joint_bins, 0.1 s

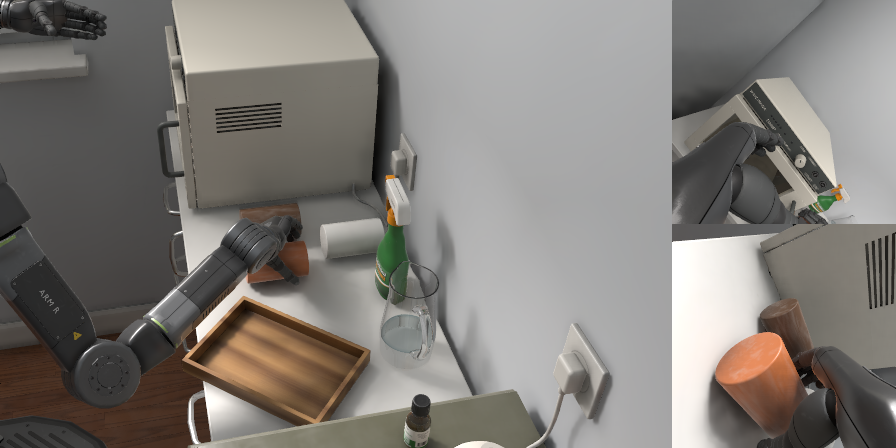R joints -2 37 17 99 -120 54 114, 467 -453 35, 46 -29 -84, 70 70 14, 82, tips 15 0 124, 21 96 126, 4 98 125, -12 96 122, -28 97 106. L joints 40 27 -13 104 82 -61 65, 515 80 351, -11 -99 -8, -98 10 15, 96, tips 15 12 123, 21 -106 124, 4 -106 125, -13 -107 122, -28 -104 102. Torso joints 328. Camera -470 -1100 1027, 68 39 -62, 52 -85 3

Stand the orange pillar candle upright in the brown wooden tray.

128 128 128 128 128 128 128 210 128 132 128 128 128 128 128 128 128 128 126 128 128 125 129 128 128 128 128 128 128 128 255 128 128 128 128 128 128 128 128 128 128 128 128 128 128 128 128
